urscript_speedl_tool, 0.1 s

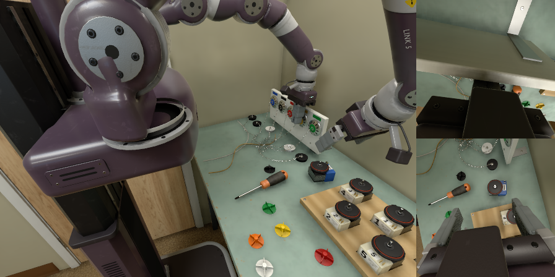R 299 322 436, -11 83 54, 98 0 19, 94. L 299 403 713, -9 100 -3, 27 -1 -96, 5. Base. Camera 528, -6 53 84, 99 11 0

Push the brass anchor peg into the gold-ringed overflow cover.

speedl(in_tool([0.000, 0.000, 0.000, 0.00, 0.00, 0.00]), a=5) # right
rq_move(0) # right
speedl(in_tool([-0.020, 0.002, 0.003, 0.00, 0.00, 0.00]), a=5) # left
rq_move(255) # left
set_base([0.000, 0.000, 0.00])
